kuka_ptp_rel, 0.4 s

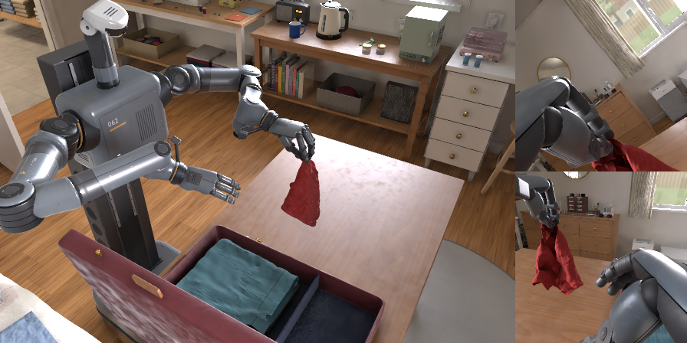R joints 73 70 -67 136 -141 49 -71, 451 36 238, 13 62 -78, 98 6 20, 70, tips 17 3 123, 27 90 125, 6 90 124, -16 90 121. L joints 33 73 -38 131 7 -68 79, 610 225 304, 57 7 -82, -81 -9 -58, 0, tips 15 -37 124, 24 -50 125, 6 -50 125, -13 -47 121. Torso joints 610. Base. Camera 1116 -671 1054, -48 62 -62, 80 60 -2

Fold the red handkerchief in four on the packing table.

R: PTP_REL {A1 15.71, A2 0.56, A3 -14.98, A4 0.36, A5 -2.64, A6 -3.62, A7 10.70}
R: GRIP(69.9)
L: PTP_REL {A1 -0.11, A2 -0.02, A3 0.05, A4 0.03, A5 -0.08, A6 0.01, A7 0.00}
